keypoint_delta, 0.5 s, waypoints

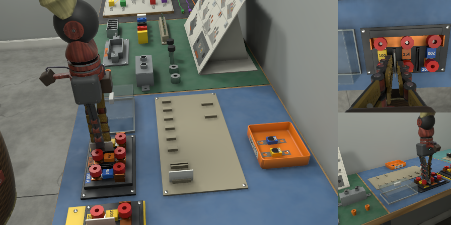R -180 521 650, 0 100 1, 8 1 -100, 8. Camera 583, -2 57 82, 100 4 0

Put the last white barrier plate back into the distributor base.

R500500500500500506501500494
